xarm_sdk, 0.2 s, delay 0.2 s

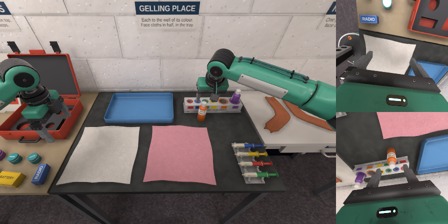R 661 -170 955, 30 0 -95, 0 100 0, 65. L 495 394 966, 0 -1 -100, 100 1 0, 110. Base. Head 0 44. Camera 137 1 1386, 72 0 -70, 0 -100 0
right.set_servo_cartesian([661.3, -169.5, 955.4, -179.9, 17.4, -179.8])
right.set_gripper_position(503)
left.set_servo_cartesian([495.1, 393.9, 965.9, -179.9, 0.3, 90.7])
left.set_gripper_position(850)
base.move(0.0, 0.0, 0.0)
head.move(0.1, 44.1)

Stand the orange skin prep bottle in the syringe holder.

right.set_servo_cartesian([674.9, -169.9, 915.1, -179.9, 17.8, -179.7])
right.set_gripper_position(465)
left.set_servo_cartesian([495.2, 393.9, 965.9, -179.9, 0.3, 90.7])
head.move(0.1, 44.0)
